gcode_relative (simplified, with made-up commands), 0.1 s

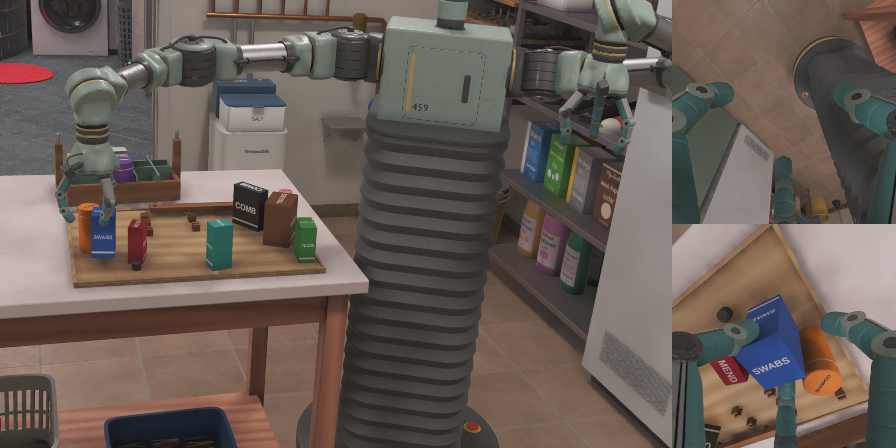R 504 -634 991, 0 1 -100, -62 -78 0, 64, tips 0 -32 146, 38 22 147, -37 25 148. L 369 286 1214, 0 0 -100, 34 -94 0, 92, tips 0 53 146, 47 -27 147, -46 -27 147. Base. Camera 2045 -20 1648, -93 -9 -37, -13 99 8

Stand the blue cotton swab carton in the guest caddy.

T1 G91 G1 X-5.0 Y3.2 Z18.3 A0.0 B0.0 C-2.1 S49.6
T2 G91 G1 X0.0 Y0.0 Z0.0 A0.0 B0.0 C0.0 S91.6
